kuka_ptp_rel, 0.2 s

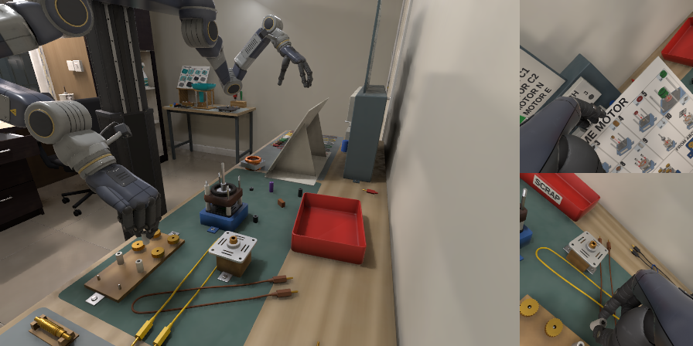R joints 86 65 -115 101 54 -36 9, 437 -292 903, 0 0 -100, 94 35 0, 1, tips 15 35 124, 16 56 125, 7 45 63, -10 43 56, -22 41 51. L joints 103 55 -51 115 72 -98 -8, 331 447 1134, 0 0 -100, -100 0 0, 96, tips 15 12 123, 21 -106 124, 4 -106 125, -13 -107 122, -28 -104 102. Torso joints 685. Base. Camera 855 -502 1202, -53 75 -39, 81 59 2

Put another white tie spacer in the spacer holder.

R: PTP_REL {A1 2.17, A2 1.62, A3 -2.35, A4 -5.08, A5 6.93, A6 5.37, A7 -7.11}
R: GRIP(0.2)
L: PTP_REL {A1 -0.05, A2 0.08, A3 0.05, A4 -0.02, A5 0.05, A6 -0.03, A7 0.06}
